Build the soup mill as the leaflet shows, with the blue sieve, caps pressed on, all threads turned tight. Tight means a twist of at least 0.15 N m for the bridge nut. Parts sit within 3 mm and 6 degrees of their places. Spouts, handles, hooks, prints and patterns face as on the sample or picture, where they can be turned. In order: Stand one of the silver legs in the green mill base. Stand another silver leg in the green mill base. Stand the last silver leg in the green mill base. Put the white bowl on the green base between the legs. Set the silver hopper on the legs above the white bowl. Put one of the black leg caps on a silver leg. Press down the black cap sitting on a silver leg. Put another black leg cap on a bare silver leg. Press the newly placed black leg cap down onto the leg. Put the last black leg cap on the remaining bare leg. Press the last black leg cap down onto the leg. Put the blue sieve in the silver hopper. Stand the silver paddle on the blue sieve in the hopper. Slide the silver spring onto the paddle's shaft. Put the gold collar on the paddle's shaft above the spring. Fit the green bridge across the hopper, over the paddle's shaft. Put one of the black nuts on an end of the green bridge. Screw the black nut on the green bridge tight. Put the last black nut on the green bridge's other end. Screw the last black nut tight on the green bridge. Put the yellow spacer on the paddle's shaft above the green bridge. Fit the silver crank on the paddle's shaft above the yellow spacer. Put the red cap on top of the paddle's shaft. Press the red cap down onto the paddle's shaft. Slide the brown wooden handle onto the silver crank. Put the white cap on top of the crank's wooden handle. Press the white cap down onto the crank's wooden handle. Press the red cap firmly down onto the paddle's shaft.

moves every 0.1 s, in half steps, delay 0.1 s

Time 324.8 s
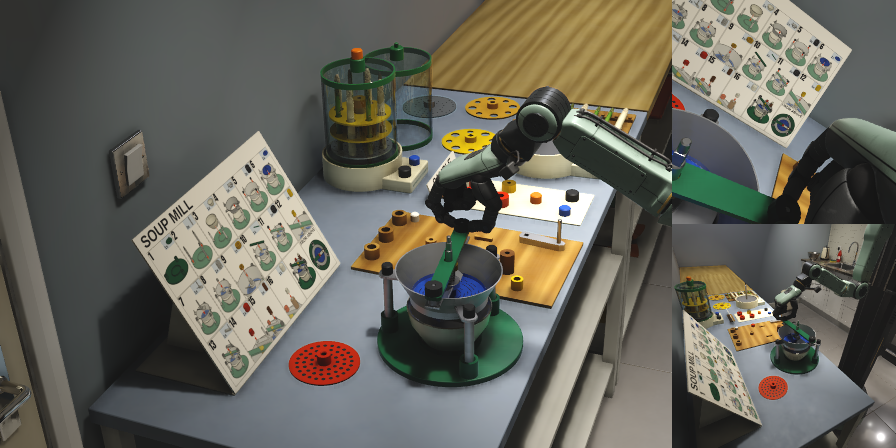C529 R543719640498600501419498559009t522536628i524576630m508553577r487551568e644691590

R502500499500556500500
R502500499500560500500
R500500497500564500500
R500500497500566500500
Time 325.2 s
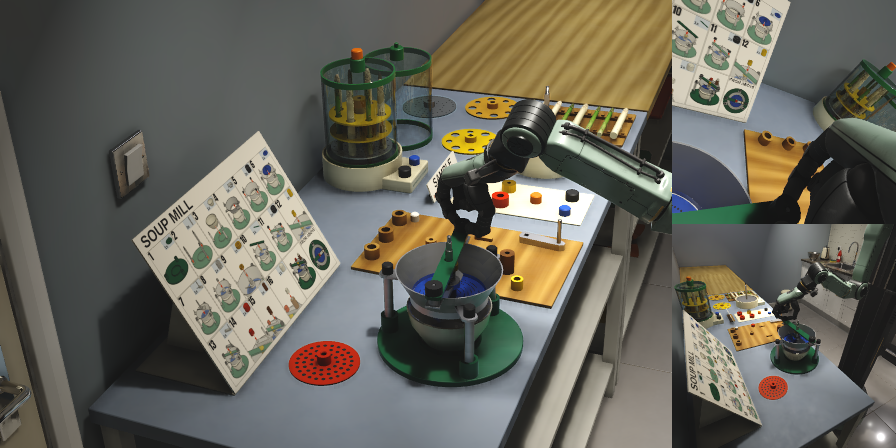C529 R543719640498600502453497588009t522536628i524576630m508553577r487551568e641691590

R500500497499570498500
R499500498499574498500
R499500498500574497500
R500498497500568497500
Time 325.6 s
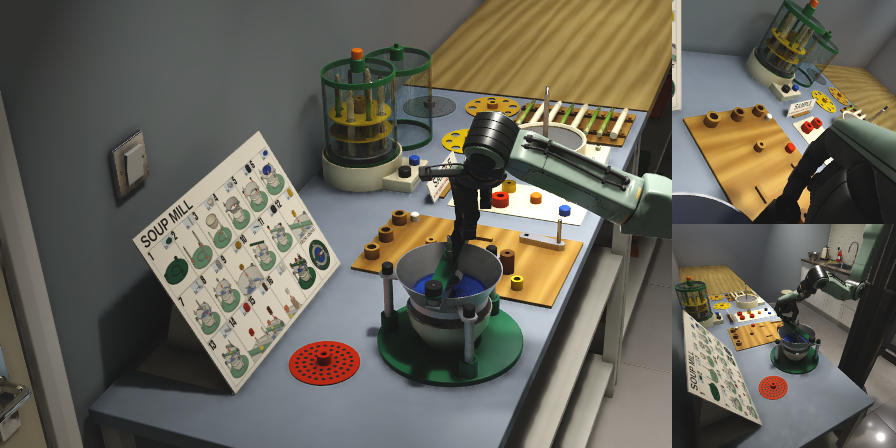C529 R543719639499600503506497600009t522536628i524576630m508553577r487551568e629689591

R500498497499542498500
hold
hold
hold
